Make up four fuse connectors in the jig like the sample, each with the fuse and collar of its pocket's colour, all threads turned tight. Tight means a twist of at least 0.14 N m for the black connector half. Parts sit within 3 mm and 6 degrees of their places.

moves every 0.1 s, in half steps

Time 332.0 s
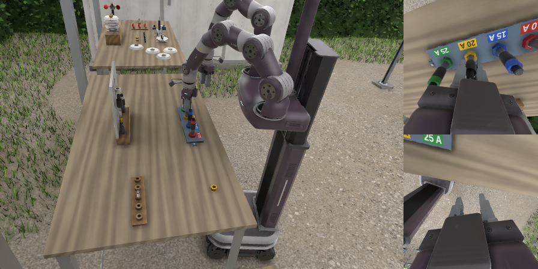C536 R522673615500600500446500584040e548553598 L499684559500600500466500406024e532573528

L502500497498560499500
L502500497500522500500
hold
hold
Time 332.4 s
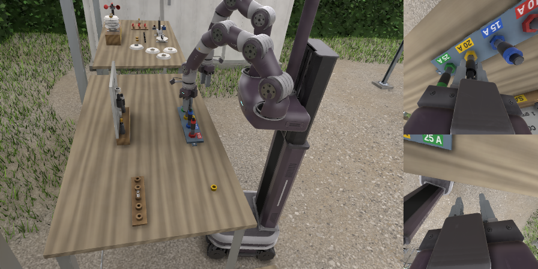C536 R522673615500600500446500584040e548553598 L499684559500600501449501414024e532573528

L502498497497478501511
L502498497498452499500
L502500497500424500500
L501498498500402500500
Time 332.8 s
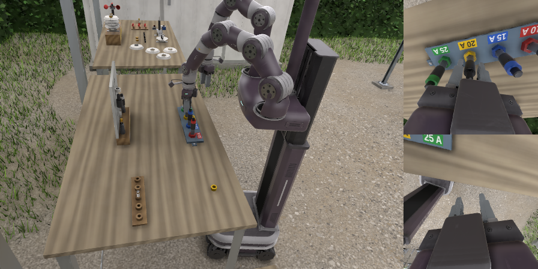C536 R522673615500600500446500584040e548553598 L499685559501600500489500401035e532574528

L503498499500392500500
L503498499500392500500
L501498498500392500500
L501498498500390500500
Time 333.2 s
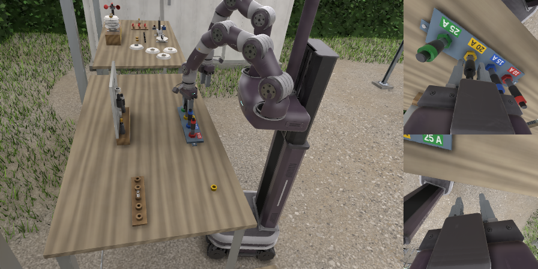C536 R522673615500600500446500584040e548553598 L499685559501600500564500424035e532574528

L501498498500390500500
L503498499500392500500
L503498499500392500500
L501498498500390500500
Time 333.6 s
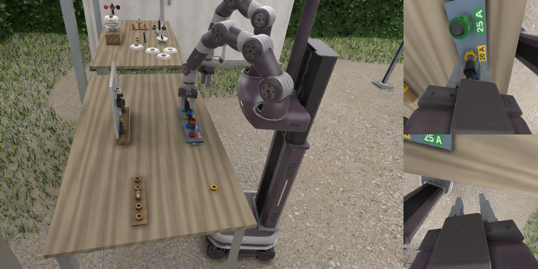C536 R522673615500600500446500584040e548553598 L499685559500600500600500494035e532574528

L501498498500390500500
L501498498502392501500
L502498497502392501500
L504498498500390500500
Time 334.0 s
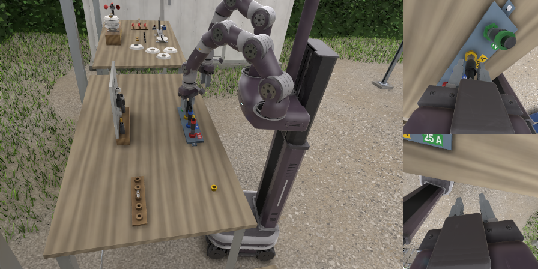C536 R522673615500600500446500584040e548553598 L499685559500600500573500569035e532573528

L503498499501390498500
L501498498500392500500
L501498498500392500500
L501498498502392501500
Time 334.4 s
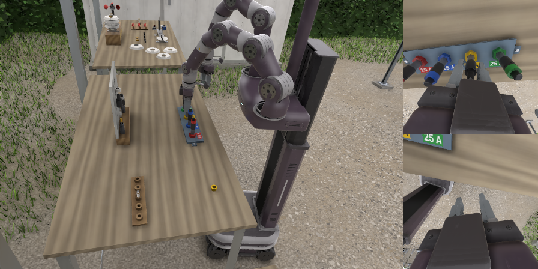C536 R522673615500600500446500584040e548553598 L499685559500600500500500600035e532574529

L502498497502390501500
L504498498500390500500
L503498499501392498500
L501498498502400501500
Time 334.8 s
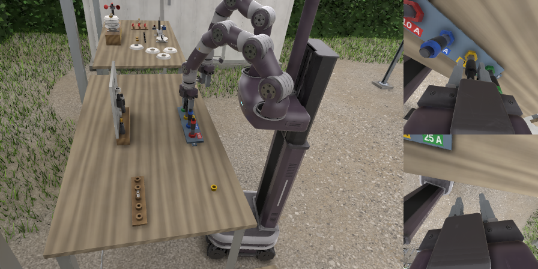C536 R522673615500600500446500584040e548553598 L499684559500600500428500569035e532574529

L501498498500436500500
L504498498500476500500
hold
L501498498
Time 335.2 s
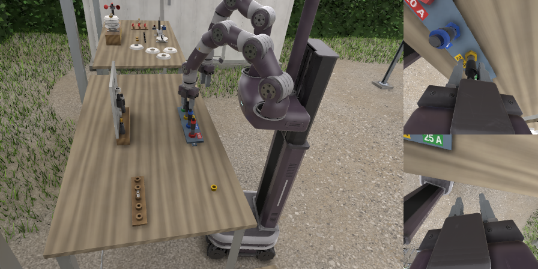C536 R522673615500600500446500584040e548553598 L499684559500600500416500554035e532573528

L501500498500504500465
L501500498500522500500
L501498498500546500500
L501498498500574500500
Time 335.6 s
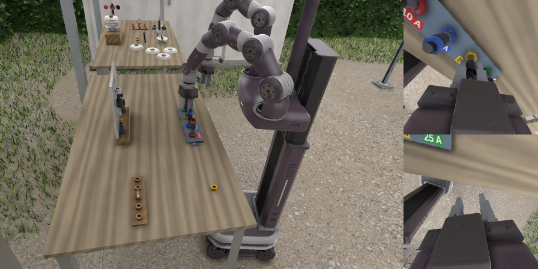C536 R522673615500600500446500584040e548553598 L499685559500600499431500573024e532574529

L501498498500596500500
L504498498500606500500
L504498498500608500500
L504498498500608500500
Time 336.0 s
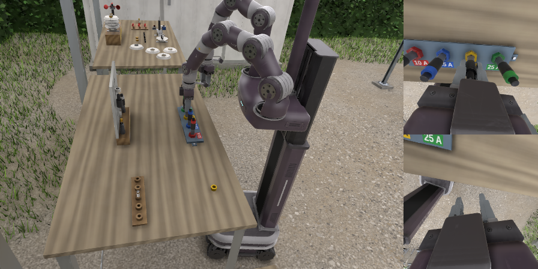C536 R522673615500600500446500584040e548553598 L499685559500600500502500600024e532574528

L504498498500608500500
L504498498500608500500
L504498498498608499500
L504498498498608499500
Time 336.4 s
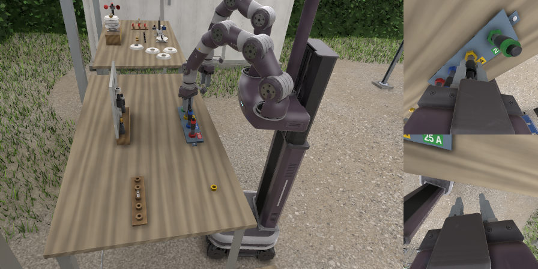C536 R522673615500600500446500584040e548553598 L499685559499600500574500568024e532573528

L504498498498608499500
L504498498500608500500
L504498498500608500500
L502498497498608499500
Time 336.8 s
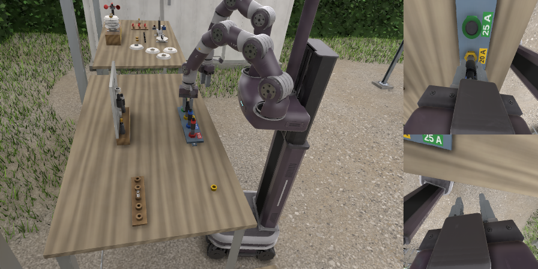C536 R522673615500600500446500584040e548553598 L499685559500600501600500494024e532573528

L502500497498608499500
L502500497500608500500
L503498495499608502500
L502498497499608502500
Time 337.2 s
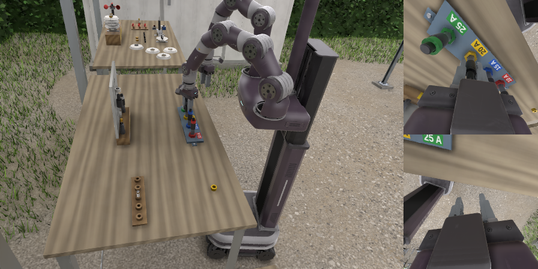C536 R522673615500600500446500584040e548553598 L499685559500600501565501424024e532574528

L502498497497608501500
L502498497499608502500
L502498497499608502500
L502498497499610502500
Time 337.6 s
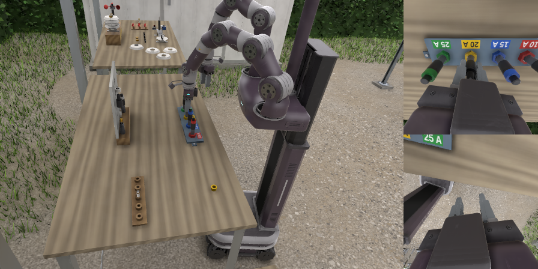C536 R522673615500600500446500584040e548553598 L499685559500600500491500400024e532574528

L502498497499604502500
L504498498500566500500
hold
hold
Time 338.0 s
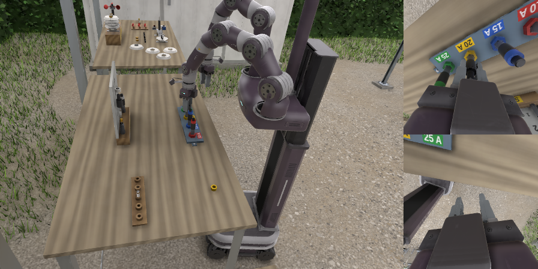C536 R522673615500600500446500584040e548553598 L499685559500600500454500411023e532574528

hold
L505500496500478500500
L505500496500458500500
L505500496500466500500
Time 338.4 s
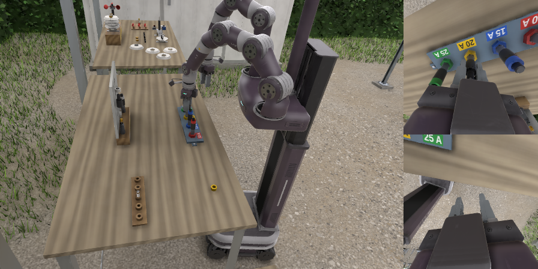C536 R522673615500600500446500584040e548553598 L499685559499600500471500404023e532574528

L504500498498486499517
hold
hold
L501496498
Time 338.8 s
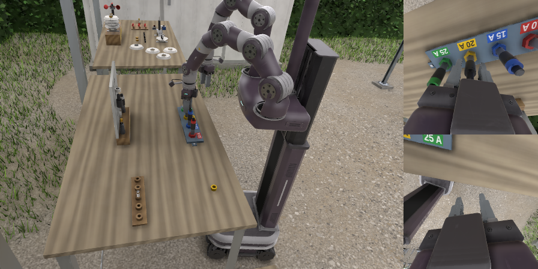C536 R522673615500600500446500584040e548553598 L499685559500600499473499404040e532574529

L501494498500498500506
L501480498500488500500
L504460498500478500500
L504436498502474501500
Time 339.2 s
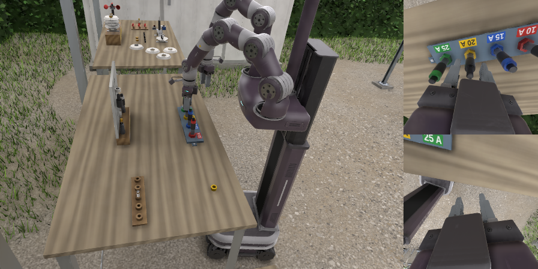C536 R522673615500600500446500584040e548553598 L500679559500600500484500401046e533571528

L502416497502474501500
L504406489501474498500
L508406474499474497500
L515432442498474499500
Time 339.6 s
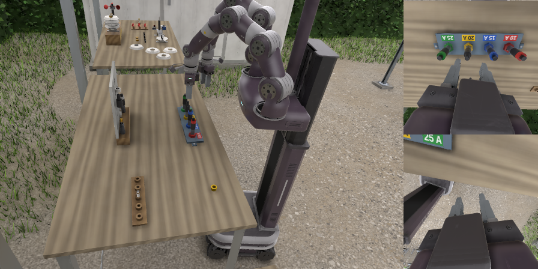C536 R522673615500600500446500584040e548553598 L500660556500600500503500400046e539558522

L523464412498472499500
L528494396500472500500
L527512393500474500500
L527520393498474499500
